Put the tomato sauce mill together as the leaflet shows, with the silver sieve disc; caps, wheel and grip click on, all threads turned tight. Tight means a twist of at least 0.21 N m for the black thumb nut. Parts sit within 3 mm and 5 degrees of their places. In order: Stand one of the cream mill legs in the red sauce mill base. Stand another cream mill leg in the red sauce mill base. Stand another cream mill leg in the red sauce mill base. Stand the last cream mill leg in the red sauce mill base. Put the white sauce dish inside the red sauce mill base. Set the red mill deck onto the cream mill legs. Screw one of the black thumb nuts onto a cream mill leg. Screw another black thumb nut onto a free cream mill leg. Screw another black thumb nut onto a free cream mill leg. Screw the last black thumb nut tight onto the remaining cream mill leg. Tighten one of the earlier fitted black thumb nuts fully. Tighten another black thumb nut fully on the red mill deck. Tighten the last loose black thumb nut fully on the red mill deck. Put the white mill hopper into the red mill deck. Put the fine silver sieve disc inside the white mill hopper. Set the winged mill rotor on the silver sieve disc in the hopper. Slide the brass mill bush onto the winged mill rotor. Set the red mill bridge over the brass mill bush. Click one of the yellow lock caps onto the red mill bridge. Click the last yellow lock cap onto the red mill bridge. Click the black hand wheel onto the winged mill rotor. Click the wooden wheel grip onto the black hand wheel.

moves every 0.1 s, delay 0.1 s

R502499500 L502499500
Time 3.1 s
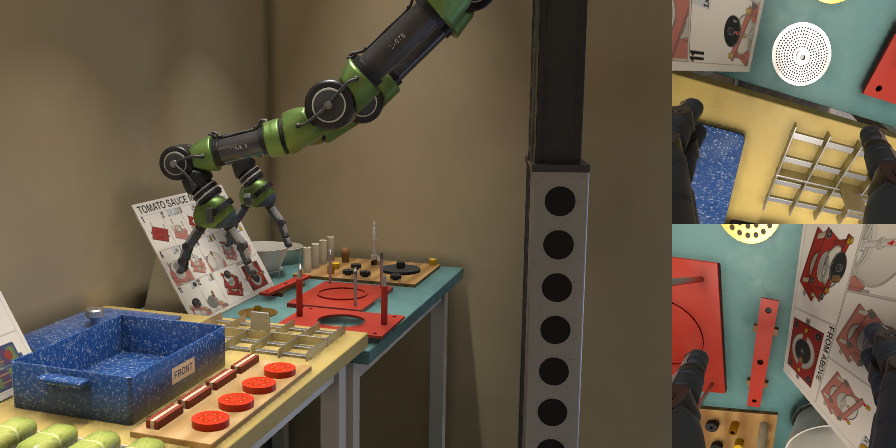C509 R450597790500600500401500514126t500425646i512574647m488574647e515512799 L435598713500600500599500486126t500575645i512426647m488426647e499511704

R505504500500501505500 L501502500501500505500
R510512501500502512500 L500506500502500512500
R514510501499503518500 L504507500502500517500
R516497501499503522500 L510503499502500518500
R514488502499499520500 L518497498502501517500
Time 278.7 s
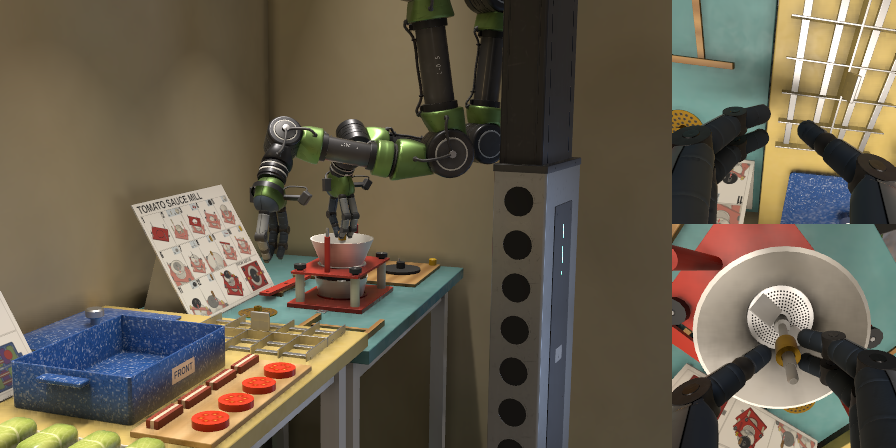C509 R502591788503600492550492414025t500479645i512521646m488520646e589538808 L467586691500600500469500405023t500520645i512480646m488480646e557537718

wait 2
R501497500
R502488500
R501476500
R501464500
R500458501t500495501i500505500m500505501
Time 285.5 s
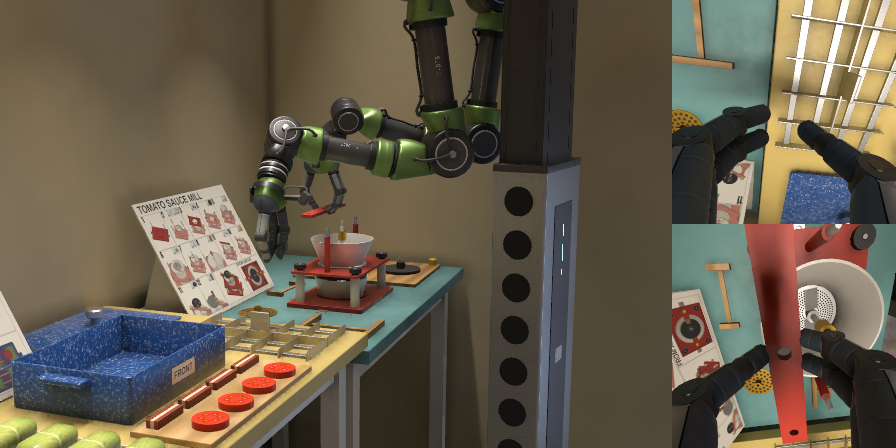C509 R493577793505600499593495464022t500480644i512520646m488520646e587538809 L467586690500600500469500405023t500520645i512480646m488480646e557537718

R529500483
R517503491
R509503495499499500500
hold
hold
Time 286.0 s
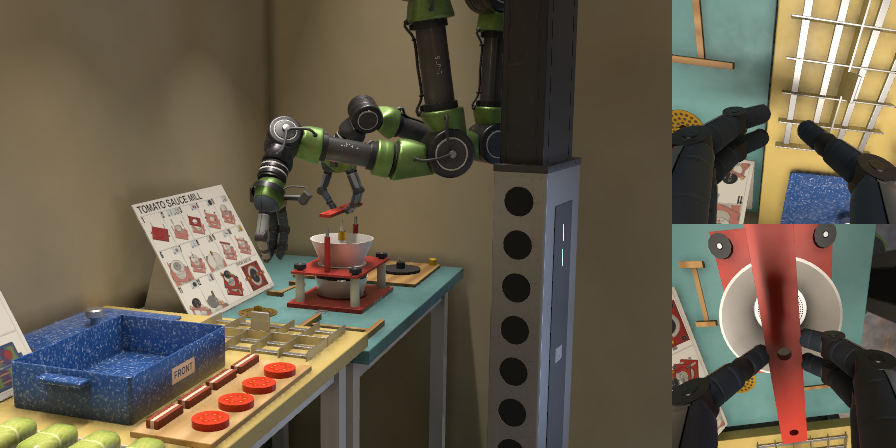C509 R502576787505600498594495465022t500480644i512520646m488520646e595539811 L467586691500600500469500405023t500520645i512480646m488480646e557537718

R501500500500500500500
hold
R501503500500501499500
R501510500500501498500
R501515500500502498500
R501516500
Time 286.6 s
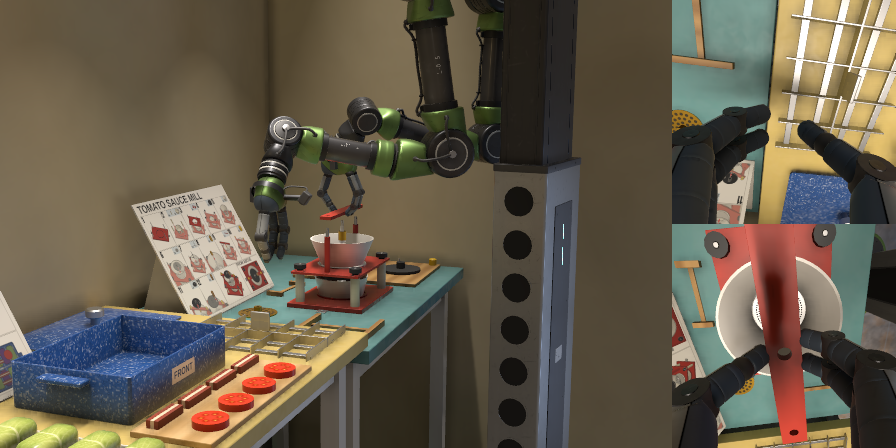C509 R502579787507600498593493464022t500480644i512520646m488520646e594539811 L467586691500600500469500405023t500520645i512480646m488480646e557537718

R501514500
R501511500
R501510500
R501509500
R501509500t500519493i500482493m500484494
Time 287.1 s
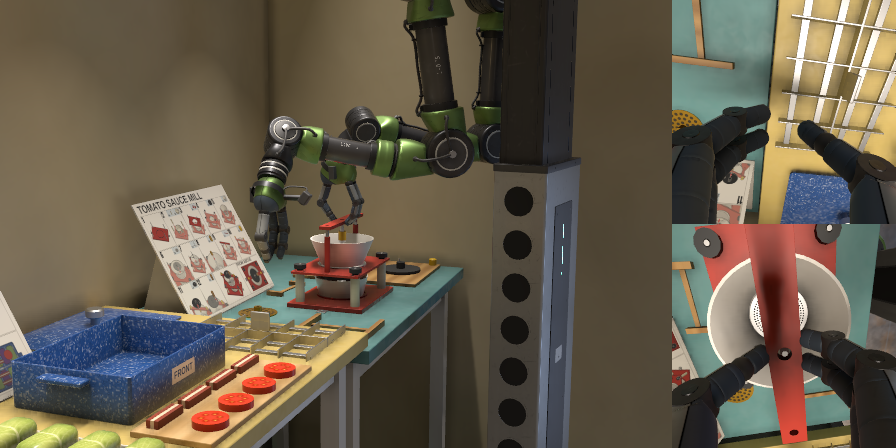C509 R502584787507600498593493464022t500480644i512520646m488520646e595539811 L467586691500600500469500405023t500520645i512480646m488480646e557537718

R502508500
R502507500
hold
hold
hold
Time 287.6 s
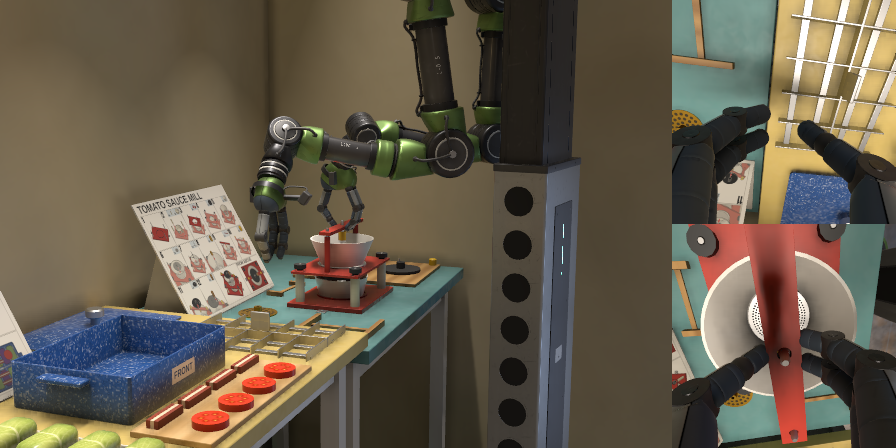C509 R502587787507600498593493464022t500480645i512519646m488520646e595539811 L467586691500600500469500405023t500520645i512480646m488480646e557537718

hold
R501502500
R501504500t500514495i500487495m500488496
Rt500505499i500495499m500496499
Rt500499500i500501500m500501500
Rt500498500i500502500m500502500
Rt500497500i500503500m500503500
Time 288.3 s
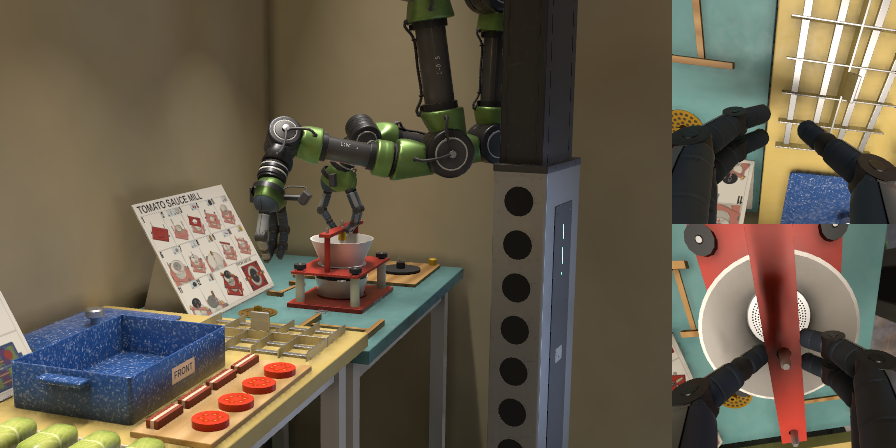C509 R502588787507600498593493464025t500478645i512521647m488521646e595539811 L467586691500600500469500405023t500520645i512480646m488480646e557537718

Rt500496500i500504500m500504500
Rt500494500i500506500m500506500
hold
hold
hold
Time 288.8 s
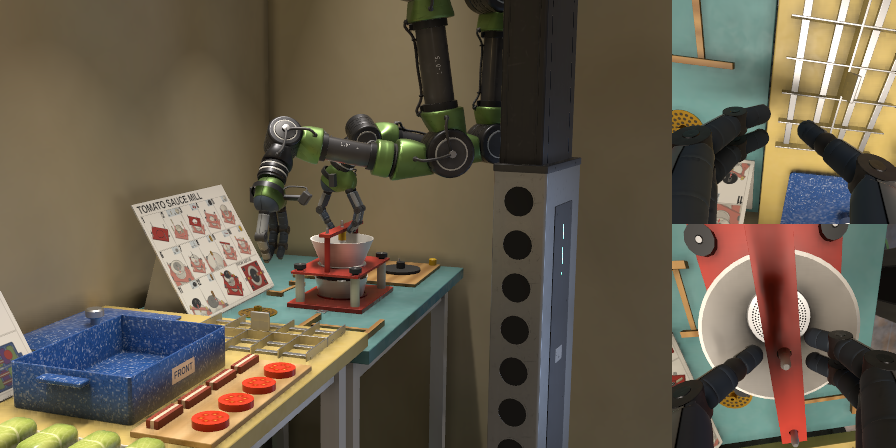C509 R502588787507600498593493464037t500473645i512526647m488526646e595539811 L467586691500600500469500405023t500520645i512480646m488480646e557537718

Ri500501500
hold
R501497500
R501488500
R501477500
R501468501
R501464503t500504500i500496500m500496500
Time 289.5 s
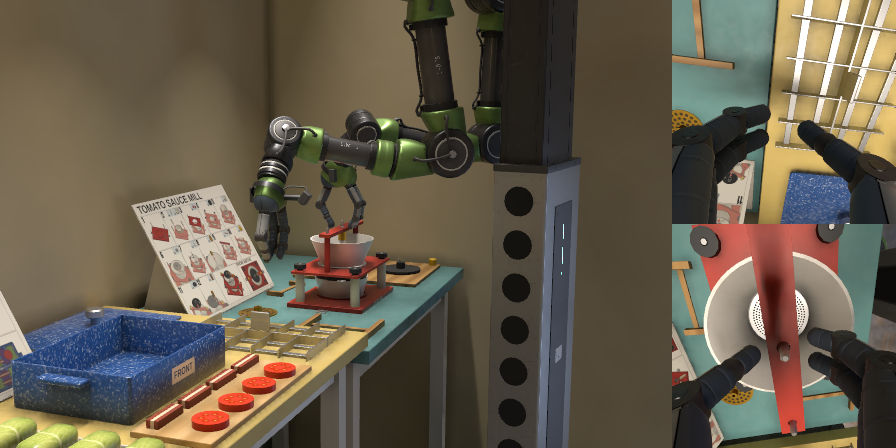C509 R502582787507600498593493464039t500471645i512528647m488528646e595539811 L467586691500600500469500405023t500520645i512480646m488480646e557537718

R500470512t500505499i500496499m500496499
R500480524500502500500t500502500i500497500m500497500
R499493542500503500500t500505499i500495499m500496499
R499503556500505500500t500511497i500491498m500491498
R498511566500506500500t500502500i500498500m500499500
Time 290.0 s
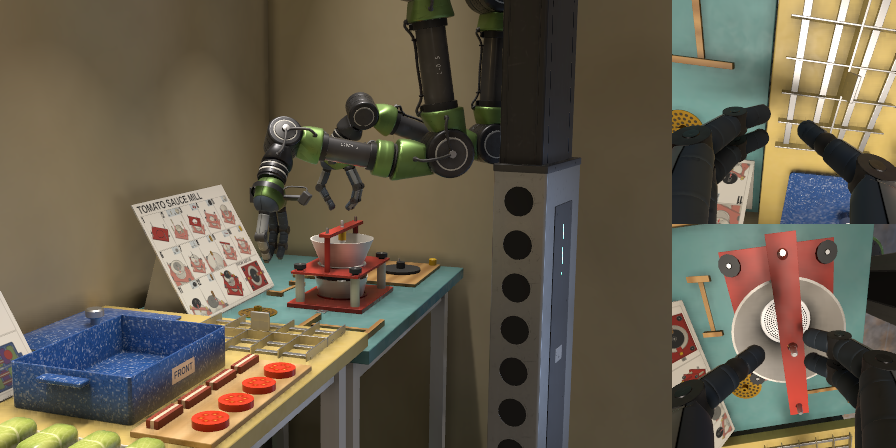C509 R501575796507600498592493462030t500476645i512523646m488523646e595539811 L467586690500600500469500405023t500520645i512480646m488480646e557537718

R498516571500507500500t500496501i500502501m500502501
R498521572500508500500t500493502
R498524571501509500500
R498528570501509501500i500502500
R498530570501510501500
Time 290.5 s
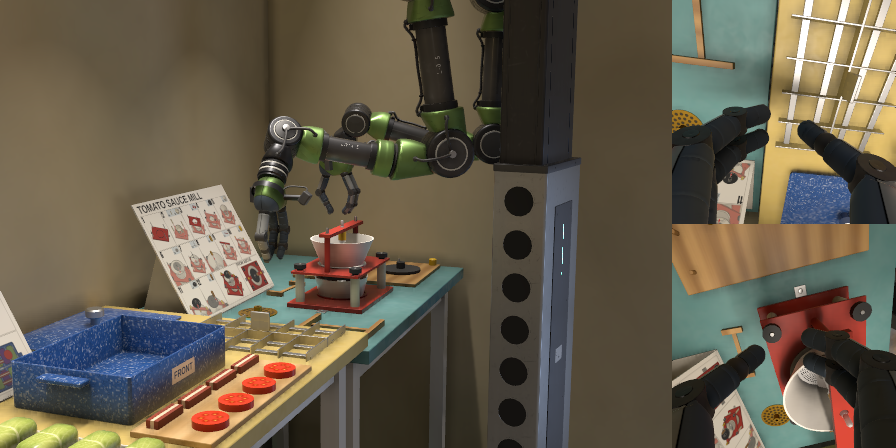C509 R500582824507600496588492452031t500475645i512523647m488523646e596539811 L467586691500600500469500405023t500520645i512480646m488480646e557537718

R498533568501509501500
R498536567501509500500
R498541564501509500500
R498544561501508501500
R499548552501507501500
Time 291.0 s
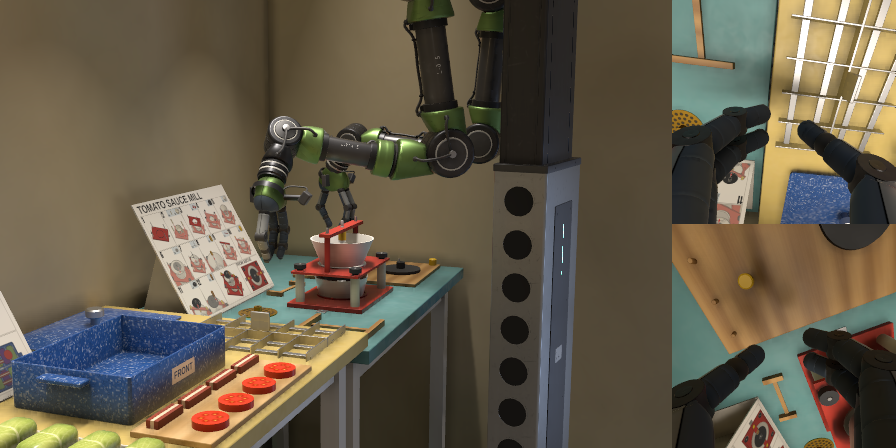C509 R498597851506600495581492442032t500475645i512524646m488524646e590539812 L467586691500600500469500405023t500520645i512480646m488480646e557537718

R500549543501506501500
R500544529501505500500
R500536517
R500523507
hold
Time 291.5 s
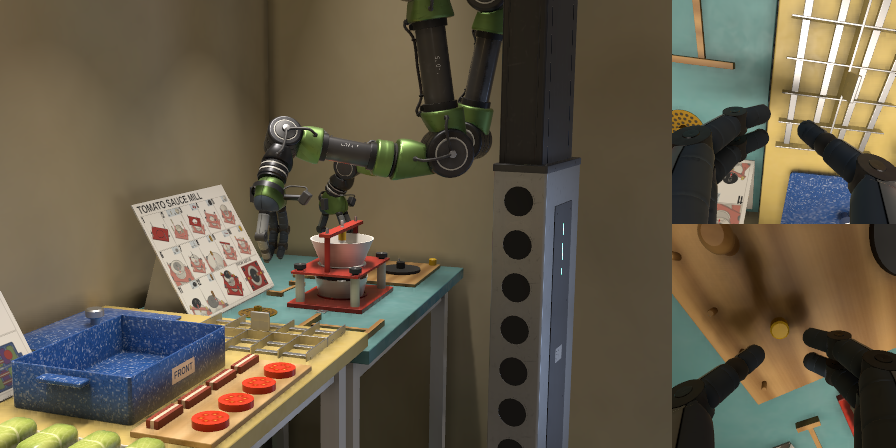C509 R497614865506600495576492436032t500475645i512524646m488524646e583538817 L467586691500600500469500405023t500520645i512480646m488480646e557537718

hold
hold
hold
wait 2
R501506500500500501500
R500513500
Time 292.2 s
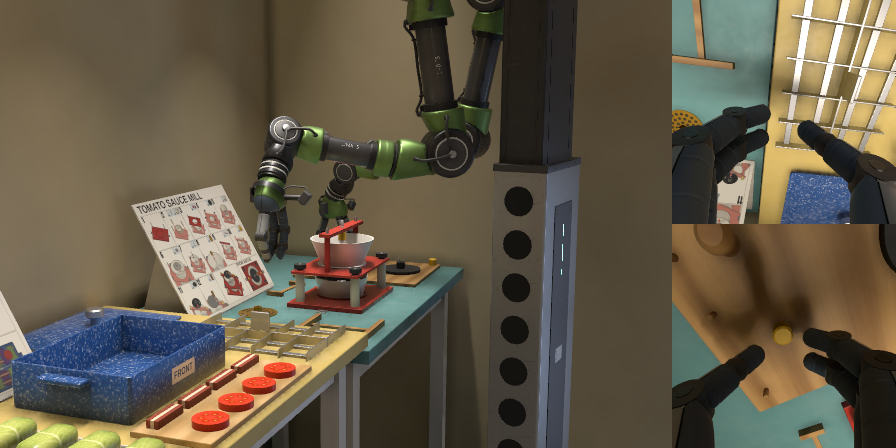C509 R497617865506600496576493436032t500475645i512524646m488524646e582537818 L467586691500600500469500405023t500520645i512480646m488480646e557537718

R500520499
R500522499t500503500i500497500m500497500
R500521499t500503499
R500517500t500502500
R501511500t500504499i500497499m500497499
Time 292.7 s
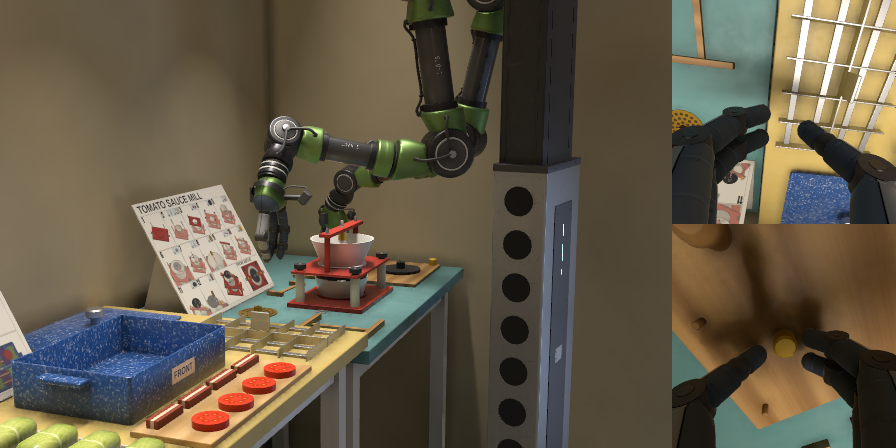C509 R497625865505600496576493436027t500477645i512522646m488521646e579537819 L467586691500600500469500405023t500520645i512480646m488480646e557537718

Rt500509498i500493498m500493498
R501502500t500501500i500498500m500499500
Rt500503499i500496499m500496499
Rt500501502i500498501m500498501
Ri500497501
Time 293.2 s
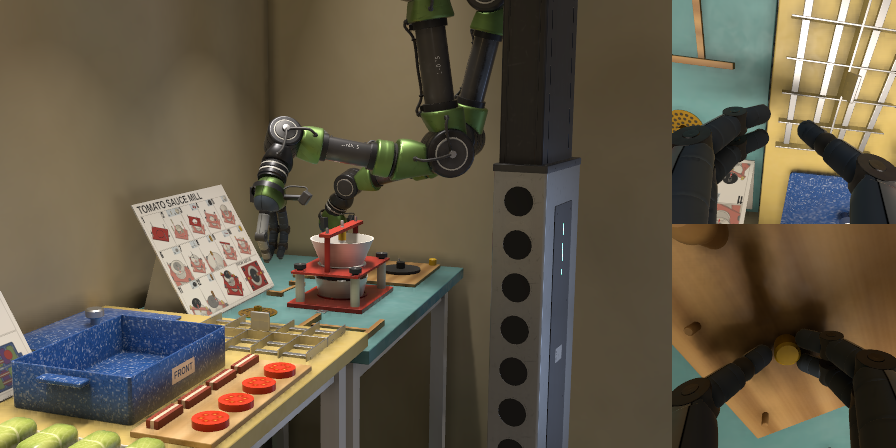C509 R497626865505600496576493436018t500482644i512517645m488517645e578537819 L467586691500600500469500405023t500520645i512480646m488480646e557537718

Rm500498501
Rt500504500i500496500m500497500
Rt500500499i500495500m500496500
Rt500501500i500499500m500499500
Rt500507497i500495498m500496498
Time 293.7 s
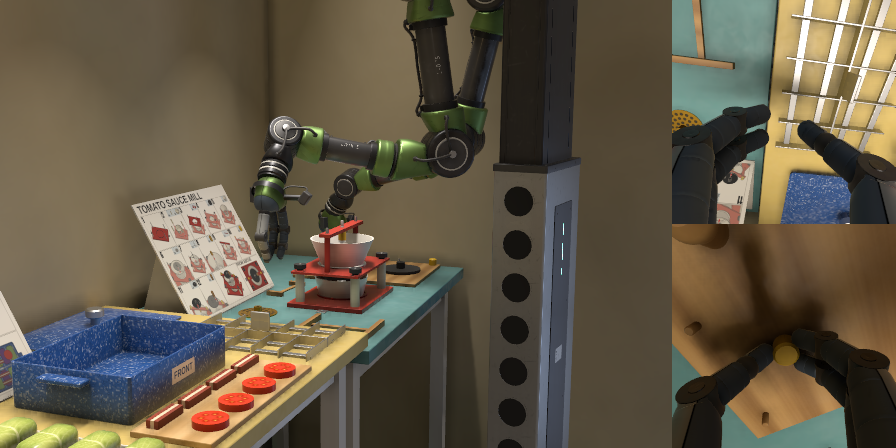C509 R497626865505600496576493436015t500483646i512514647m488515647e578537820 L467586691500600500469500405023t500520645i512480646m488480646e557537718

Rt500514495i500492497m500492497
Rt500517493i500489495m500489496
Ri500489495
Ri500488495m500489496
hold
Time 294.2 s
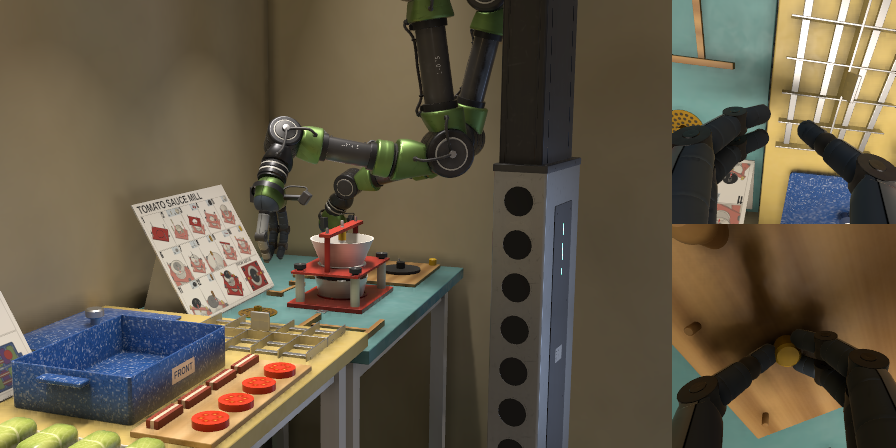C509 R497626865505600496576493436010t500486644i512514646m488514646e578537820 L467586691500600500469500405023t500520645i512480646m488480646e557537718

hold
R501489499
R501478497
R501464490
R501456480
R499451468
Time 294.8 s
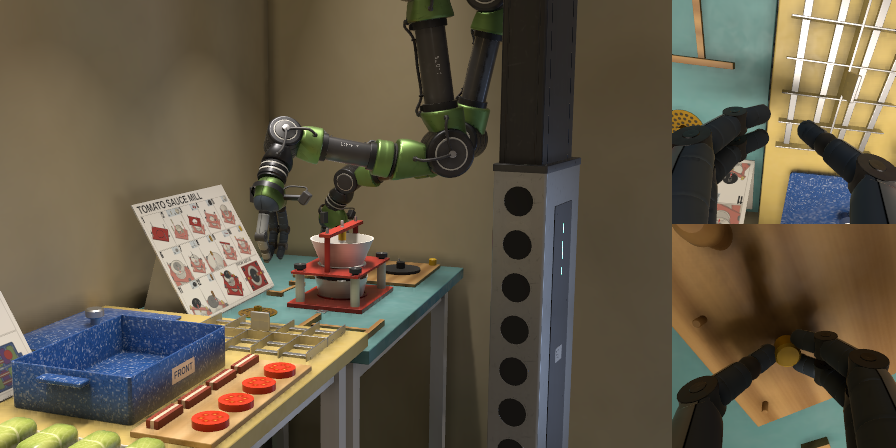C509 R497621864505600496576493436010t500486644i512514646m488514646e581537818 L467586691500600500469500405023t500520645i512480646m488480646e557537718

R499451457
R498453448
R498457443
R498461440
R498464438
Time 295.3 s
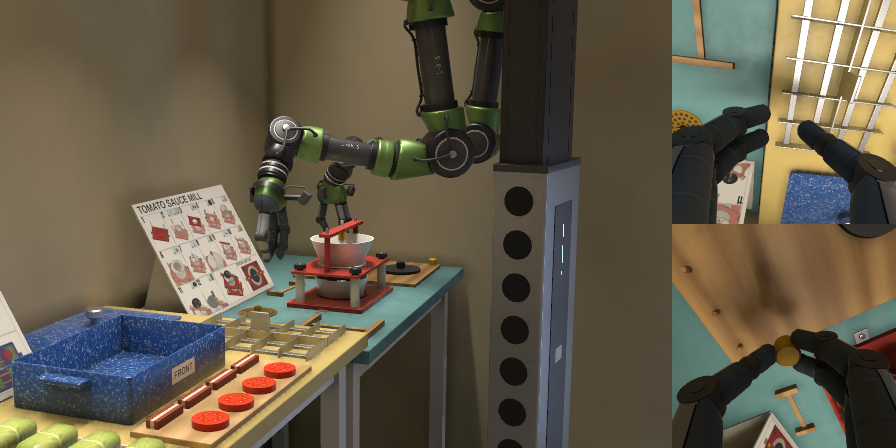C509 R496602848505600496576494436010t500486644i512514646m488514646e589538813 L467586691500600500469500405023t500520645i512480646m488480646e557537718

R498467437
R498469436
R499471435499500500500
R498472434
R498473433
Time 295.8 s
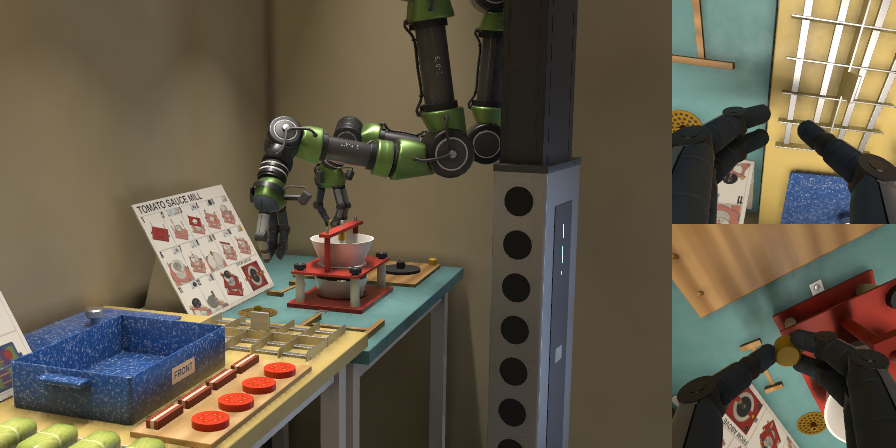C509 R495589823505600496576494436010t500486644i512514646m488514646e592539811 L467586691500600500469500405023t500520645i512480646m488480646e557537718

R498475432
R498476432
R498477432
R498479432
R498481431
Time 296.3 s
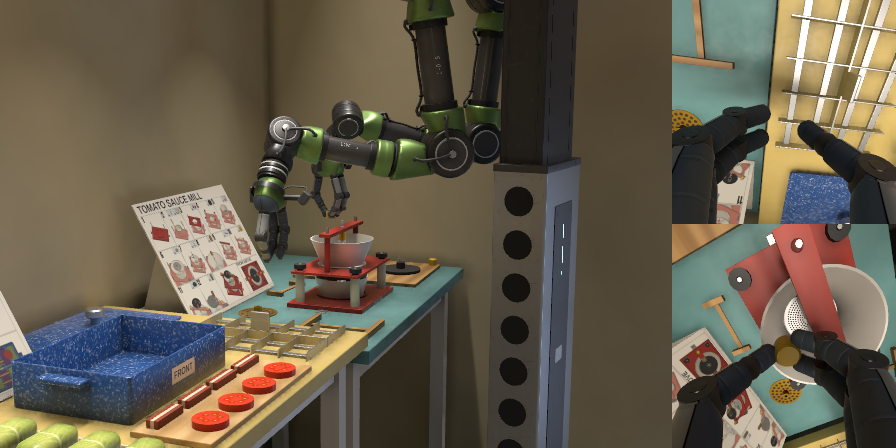C509 R494579796505600496576494436010t500486644i512514646m488514646e587538809 L467586691500600500469500405023t500520645i512480646m488480646e557537718

R498484434
R499487440
R499493451
R500498464
R500501479t500513495i500487495m500488495
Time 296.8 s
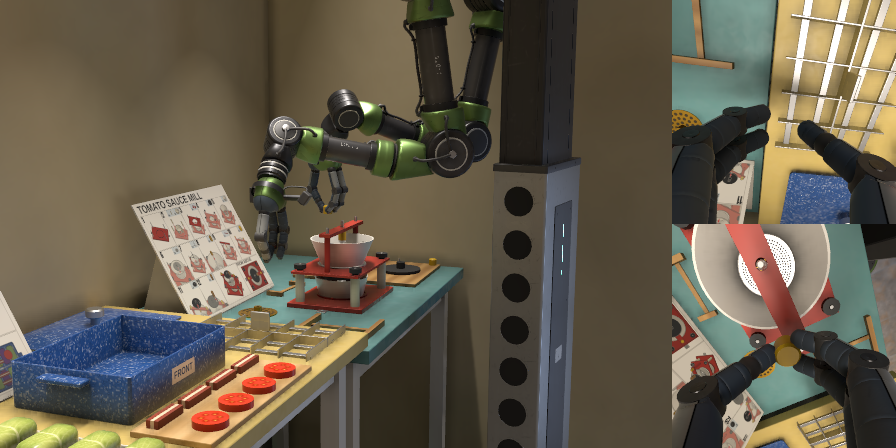C509 R493573769505600496576494436010t500486644i512514646m488514646e577536800 L467586690500600500469500405023t500520645i512480646m488480646e557537718

R501501490
hold
hold
hold
R502507500
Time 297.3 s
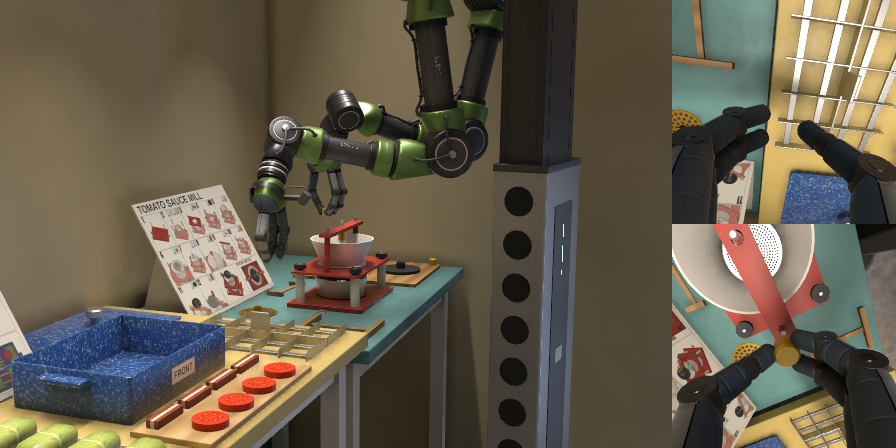C509 R493574765505600496576493436010t500486645i512514646m488513646e576536799 L467586690500600500469500405023t500520645i512480646m488480646e557537718

R502514501
R502519501
R502518501
R502515501
R502512501500500500500
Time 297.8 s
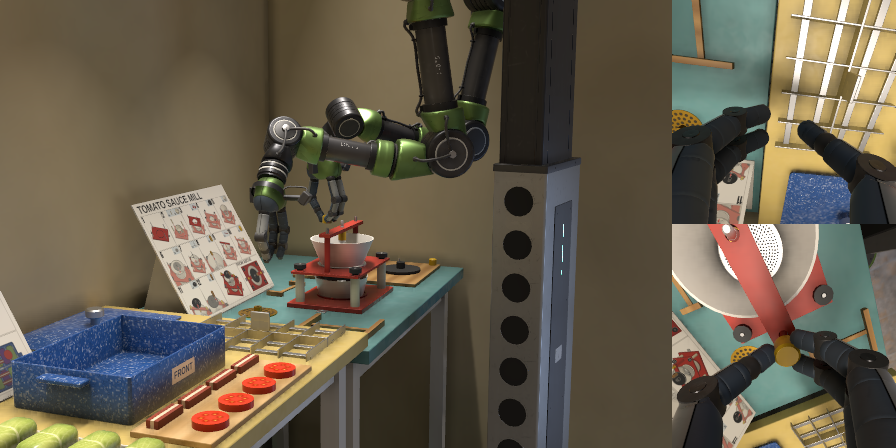C509 R493579765505600496576493436010t500486645i512514646m488513646e577536800 L467586690500600500469500405023t500520645i512480646m488480646e557537718

R502511500
R501509500
R501507500
hold
hold
